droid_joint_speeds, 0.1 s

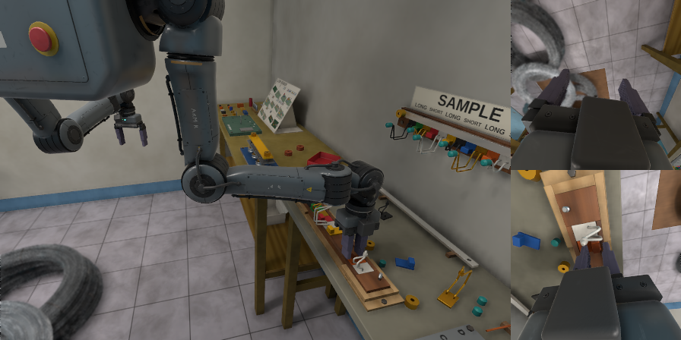R joints -5 -3 83 97 -19 -92 94, 65 -616 875, -9 -4 -100, -38 92 0, 26. L joints 14 -4 7 89 -24 -104 17, 505 239 956, 0 0 -100, 0 -100 0, 94. Torso joints 593. Base. Camera -493 -440 1387, 88 13 -46, 15 -99 0

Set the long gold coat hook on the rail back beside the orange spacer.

[0.22, 0.12, 0.22, 0.35, -0.10, -0.46, -0.39, 0.72, 0.00, 0.00, 0.00, 0.00, 0.00, 0.00, 0.00, 0.00, 0.000, 0.000, 0.000, 0.00]
